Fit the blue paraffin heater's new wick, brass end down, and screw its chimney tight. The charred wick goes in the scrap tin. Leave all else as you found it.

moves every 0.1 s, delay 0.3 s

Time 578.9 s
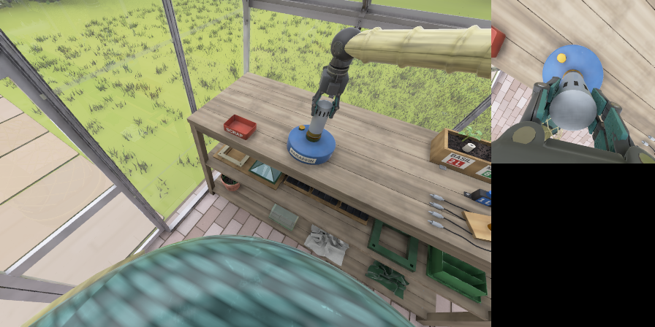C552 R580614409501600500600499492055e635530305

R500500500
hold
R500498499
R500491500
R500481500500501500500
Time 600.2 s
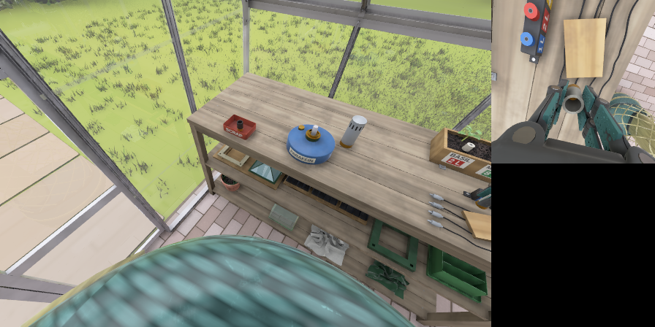C552 R693637325501600500445500416028e677530218

R448492537e487485541
R447491538e485486543
R446492538e483487544
R446491537e481488544
R447492536e479490544
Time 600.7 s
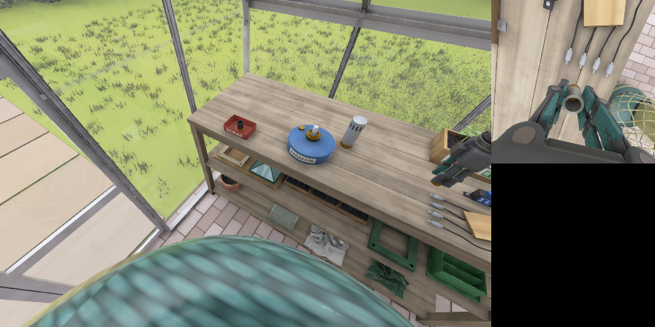C552 R665633346501600500445500416028e670521241

R448492536e477491543
R448491537500500500500e475492544
R447492537e474493543
R448491537e472494542
R448492537e471496540
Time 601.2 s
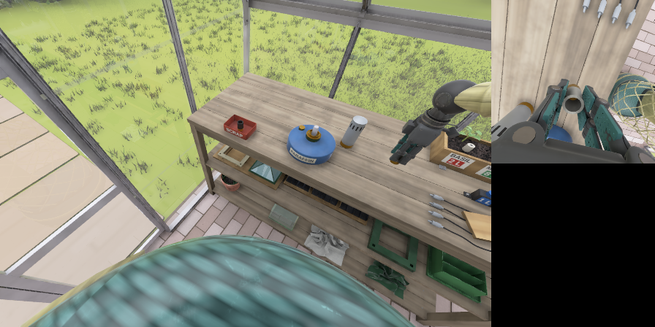C552 R634628369501600500445500416028e658514265

R448492537e469498540
R447492537e467499539
R447492537e465500539
R449493537e465502537
R452495534e466504534
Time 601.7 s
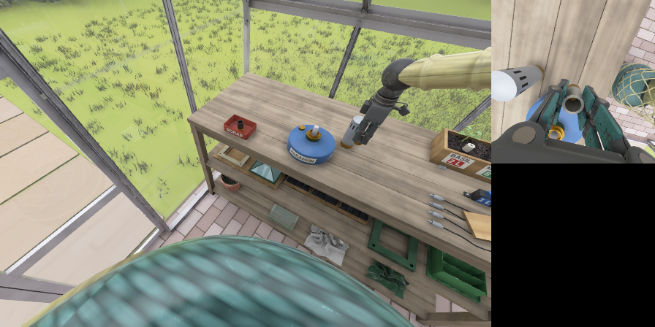C552 R608624388501600500445500416028e641512289

R458499529e470506529
R471500520
R483500512
R492500506
R495500503
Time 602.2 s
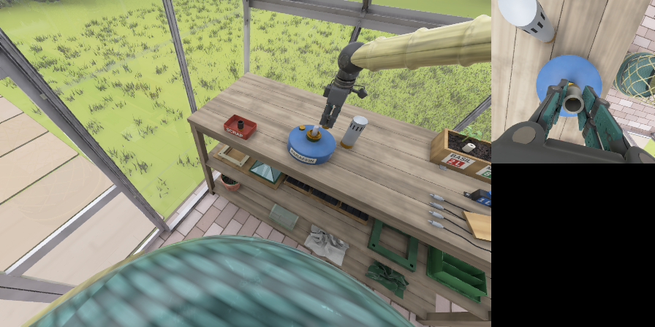C552 R583622406501600499445500416028e625515306

hold
hold
R501499499
hold
hold
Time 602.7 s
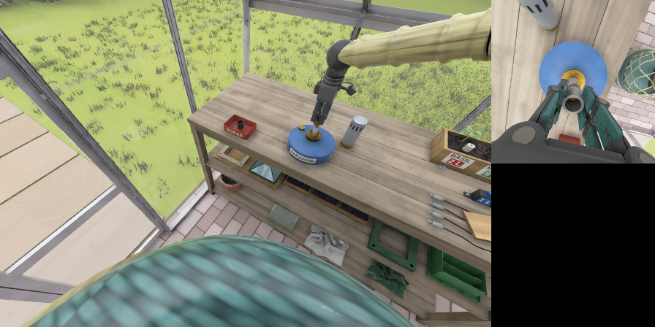C552 R579622409500600500445500416028e622515308

hold
R500500500
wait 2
R500500500
hold
R500500499
hold
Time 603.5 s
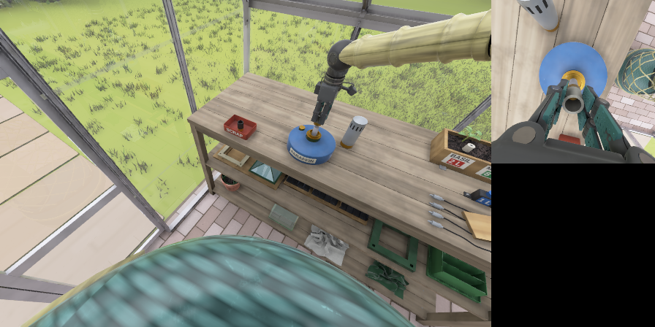C552 R580622409500600500445500416028e623515307

R500500500
R500501500
R500504500
R501505499
R501505499
R500505500
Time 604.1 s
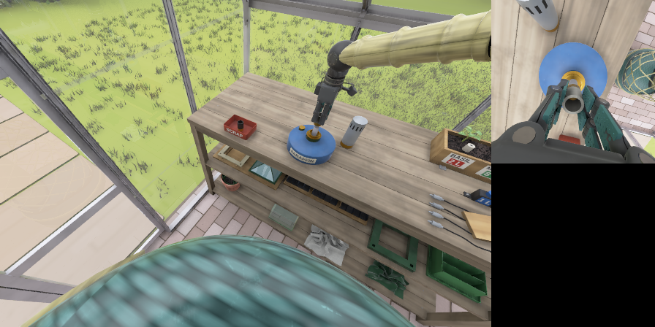C552 R580623408500600500445500416028e623515308

R499505500
R500505500
R500506500
R500506500
R500505500
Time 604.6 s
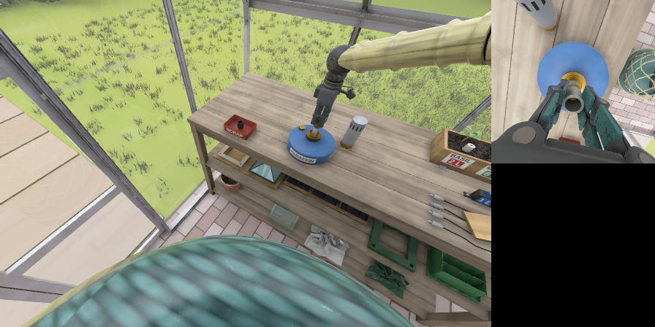C552 R580626408500600500445500416028e623516308

hold
hold
R500501499
R500507499e503506501
R499514500
R500518500
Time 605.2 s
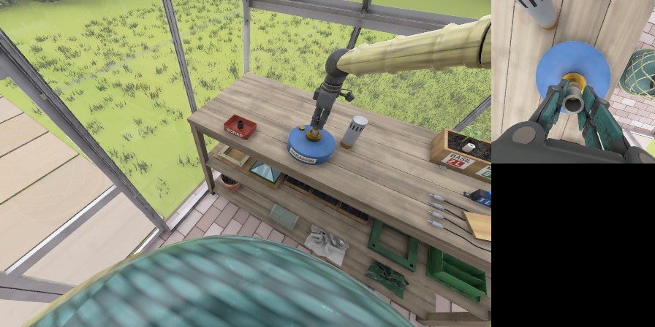C552 R580628408500600500445500416028e623517309

R500516500
R499512500
R499509500
R500505500
hold
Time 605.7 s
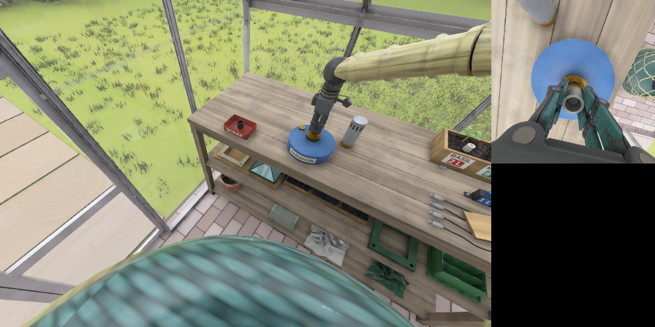C552 R580636408500600500445500416028e623522311

hold
R500500500
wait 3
R500500500500500500523
hold
hold
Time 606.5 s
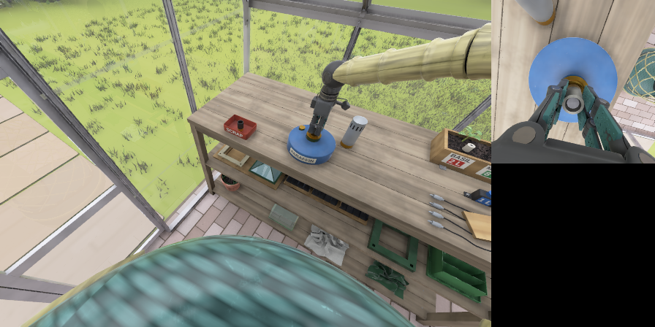C552 R580637408500600500445500416028e623522311

hold
R499497500500499500500
R499490500500496500500
R499481500500491500500
R500469500500486500500
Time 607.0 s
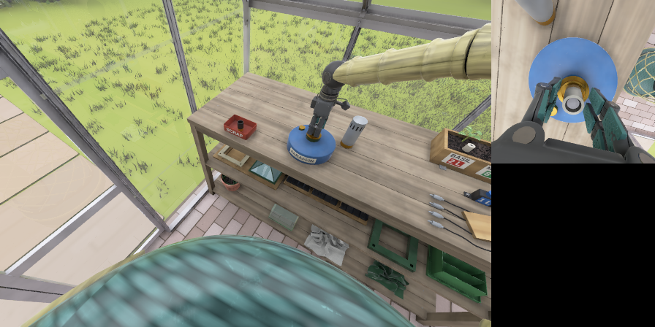C552 R580637408500600500446500416051e623522311

R506465500500482500507
R519470502500478500500e516499488
R534481504500476500515e523509488
R550493506500475500500e526515488
R558500507500474500514e526519488
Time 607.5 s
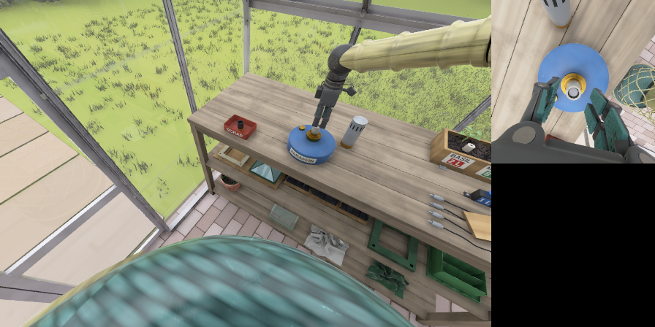C552 R584622409500600500472500404058e627518306

R559500507500473500500e524520489
R555500507500475500510e520518491
R549501506500478500500e516516493
R539502505500482500504e512514495
R526502504500487499500e507510497
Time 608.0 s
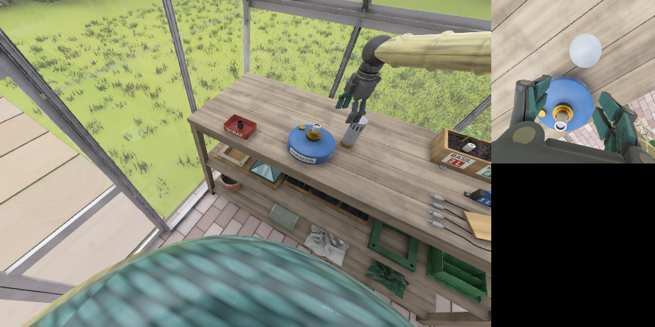C552 R613620412500600500520500402091e640527300

R515502502500492499500
hold
hold
R499499500
hold
